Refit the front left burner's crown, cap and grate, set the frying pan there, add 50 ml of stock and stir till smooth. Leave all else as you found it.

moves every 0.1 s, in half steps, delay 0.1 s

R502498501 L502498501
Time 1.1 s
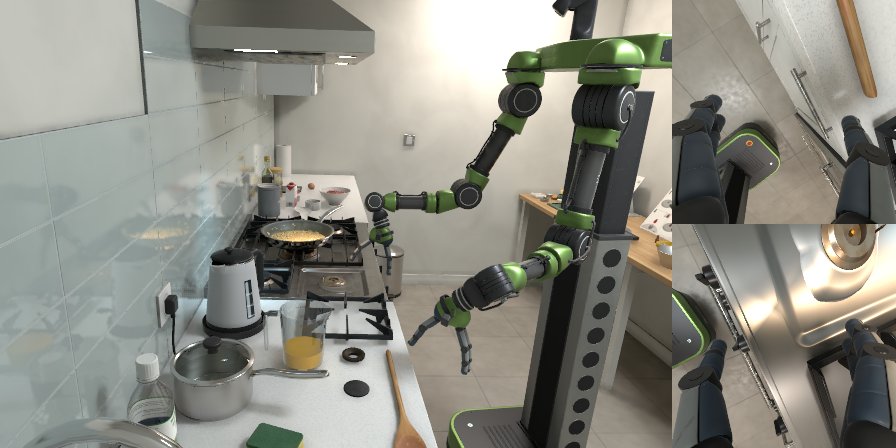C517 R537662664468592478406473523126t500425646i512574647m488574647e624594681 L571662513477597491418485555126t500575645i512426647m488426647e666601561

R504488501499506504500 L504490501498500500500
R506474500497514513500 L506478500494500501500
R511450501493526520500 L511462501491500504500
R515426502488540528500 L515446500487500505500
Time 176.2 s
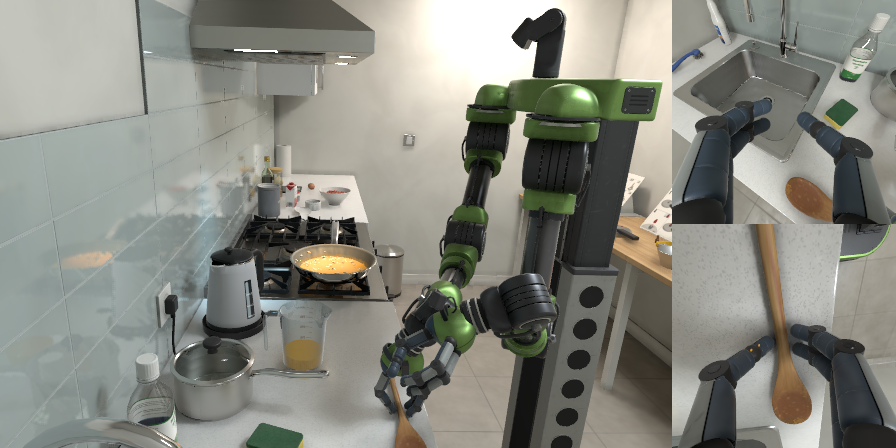C517 R542666465505600500600495503026t500477645i512520647m488520647e589596545 L532611414427550454452509587028t500523645i512478647m488478646e613630488

Rt500496500
hold
hold
hold
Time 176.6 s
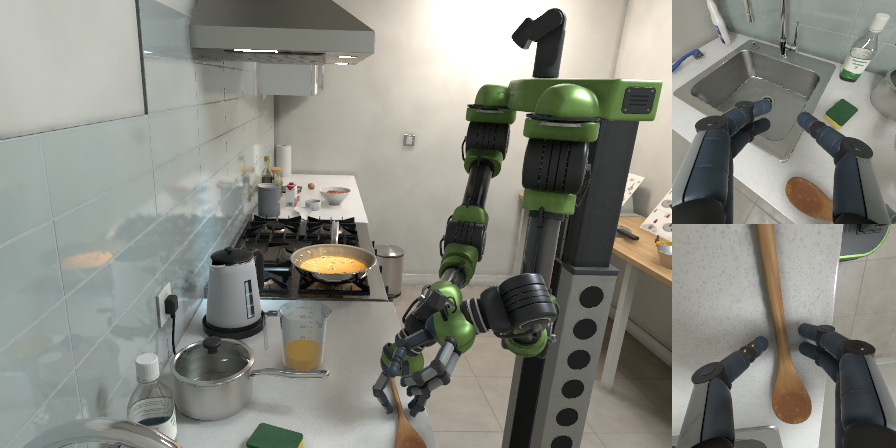C517 R542666465505600500600495503033t500474645i512524647m488524647e589596545 L532611414427550454452509587028t500523645i512478647m488478646e613630488

R501484504
R501468504t500500501
R503446503499500502500t500501501
R507430504497500503500t500502500
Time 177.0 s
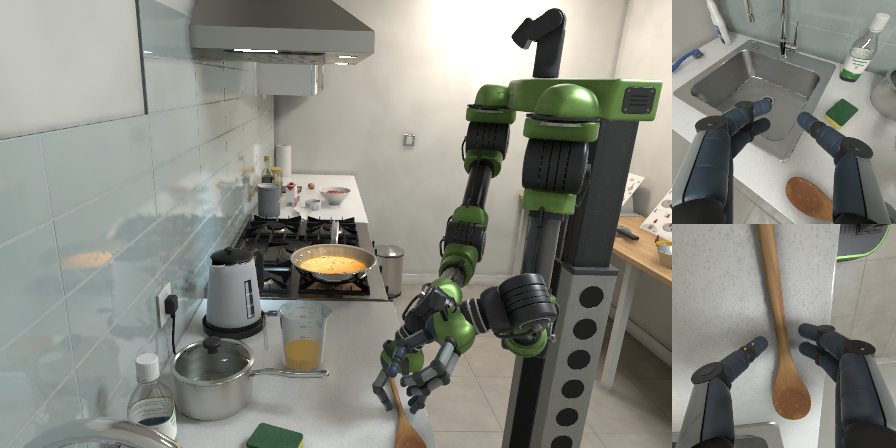C517 R541663466505600499600495503034t500473646i512524647m488524647e589597546 L532611414427550454452509587028t500523645i512478647m488478646e613630488

R517416510487500507500
R525408518478500512500
R536410528471500516500
R541414533466500519500
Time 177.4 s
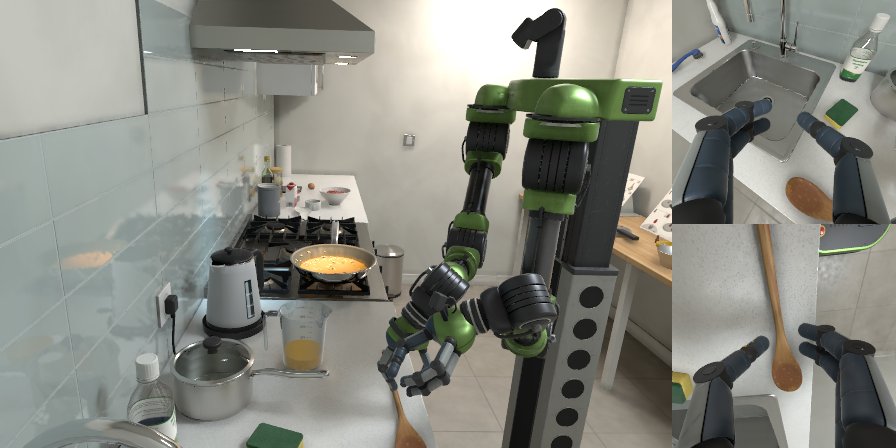C517 R544648467500599490600501503032t500475645i512524647m488524647e594606553 L532611414427550454452509587028t500523645i512478647m488478646e613630488

R544418534464500521500
R542422535464500521500
R538432530468500518500
R531446523473500515500
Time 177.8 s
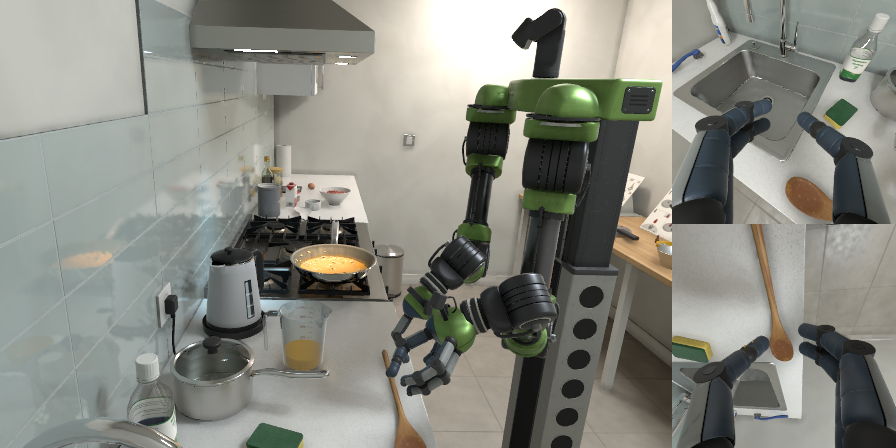C517 R550636472489595470599513502032t500475645i512524647m488524647e601616565 L532611414427550454452509587028t500523645i512478647m488478646e613630488

R520464516
R513480509491500504500
R505490505497500503500
hold
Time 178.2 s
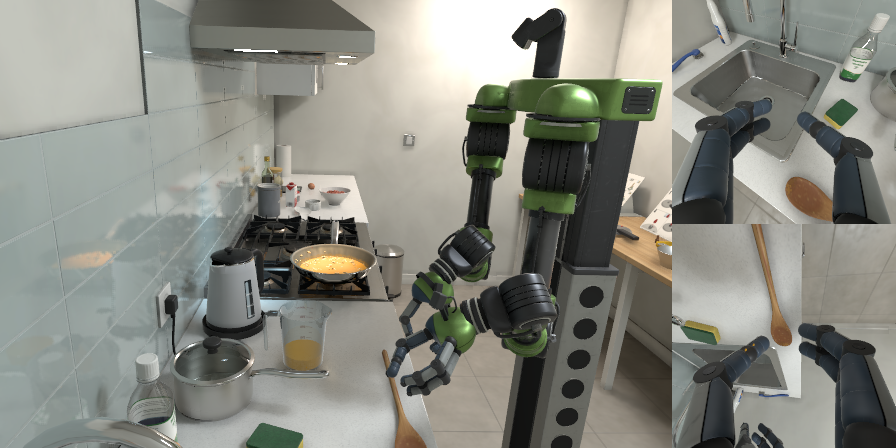C517 R553631474485592463599516500032t500475645i512524647m488524647e603619569 L532611414427550454452509587028t500523645i512478647m488478646e613630488

hold
hold
hold
hold
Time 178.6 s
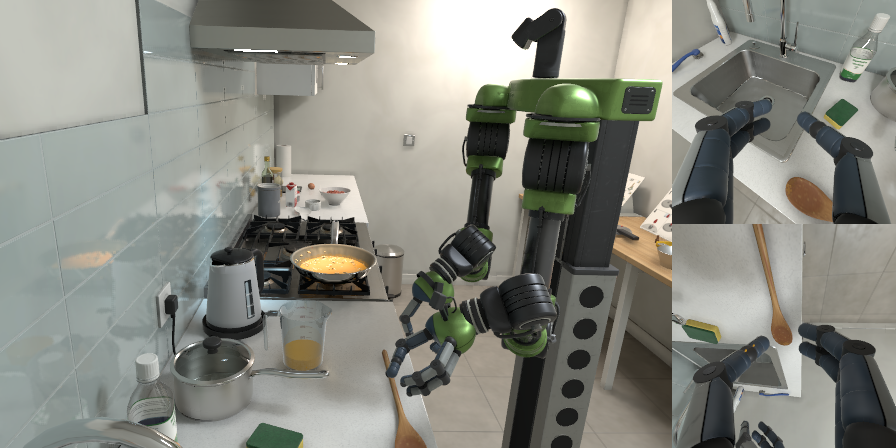C517 R553631473484592463599517500032t500475645i512524647m488524647e603619569 L532611414427550454452509587028t500523645i512478647m488478646e613630488

hold
hold
hold
hold
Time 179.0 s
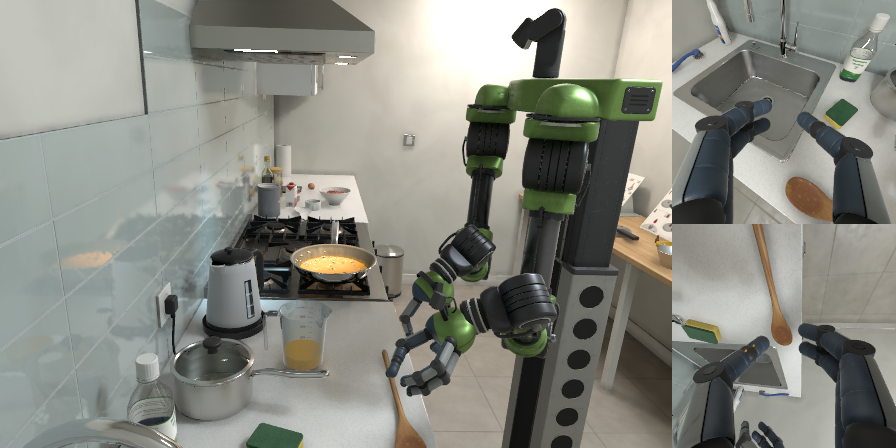C517 R553631473484592463599517500032t500475645i512524647m488524647e603619569 L532611414427550454452509587028t500523645i512478647m488478646e613630488

hold
hold
hold
hold
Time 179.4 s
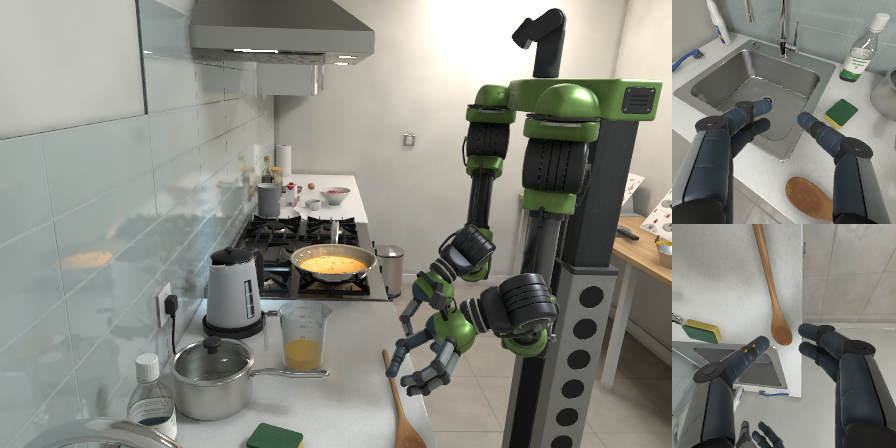C517 R553631473484592463599517500032t500475645i512524647m488524647e603619569 L532611414427550454452509587028t500523645i512478647m488478646e613630488

hold
hold
hold
hold
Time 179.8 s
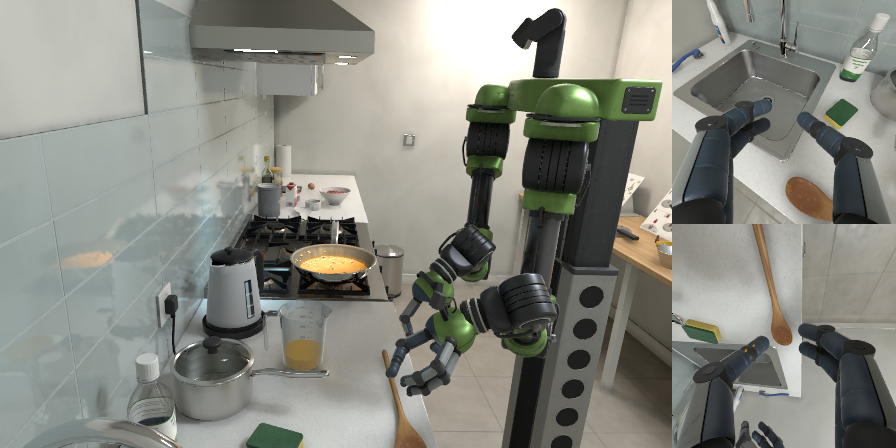C517 R553631473484592463599517500032t500475645i512524647m488524647e603619569 L532611414427550454452509587028t500523645i512478647m488478646e613630488

done
